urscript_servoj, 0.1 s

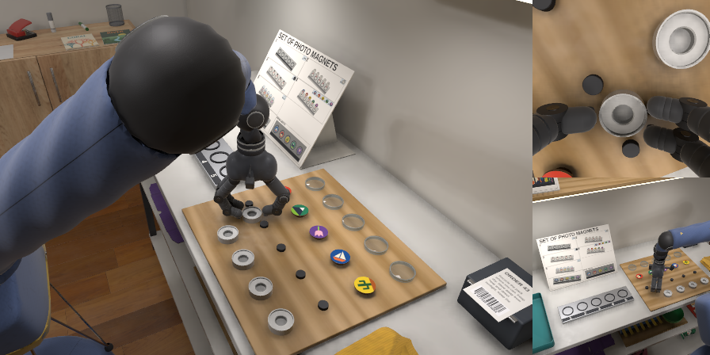R joints 137 32 -127 120 -63 29 23, 649 -158 26, 0 0 -100, -86 51 0, 44, tips 0 -34 159, 15 32 160, -15 32 160. Torso joints 372. Base. Camera 338 -868 672, 36 74 -57, 90 -44 0
servoj([2.3961, 0.5608, -2.2124, 2.0958, -1.1010, 0.5068, 0.3949])
rq_move(181)
set_thumb([0.000, -0.034, 0.159])
set_index([0.015, 0.032, 0.160])
set_middle([-0.015, 0.032, 0.160])
set_torso([0.372])
set_base([0.000, 0.000, 0.0000])

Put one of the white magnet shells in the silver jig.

rq_move(190)
set_thumb([0.000, -0.028, 0.159])
set_index([0.015, 0.028, 0.160])
set_middle([-0.015, 0.028, 0.160])
